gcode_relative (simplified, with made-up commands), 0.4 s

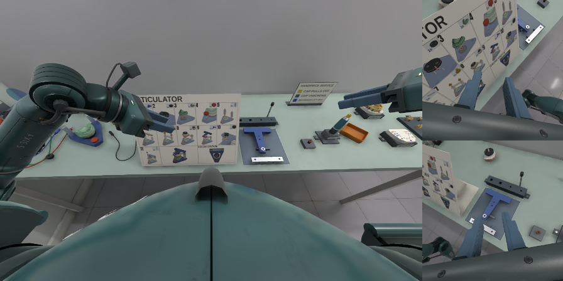R 408 -352 317, 53 46 -71, 65 -76 0, 30. L 385 128 255, 37 -54 -75, -83 -56 -1, 34. Base. Head 0 52. Camera 104 0 541, 62 0 -79, 0 -100 0

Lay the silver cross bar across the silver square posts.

M100 (base) -4.3 -32.4 -0.1
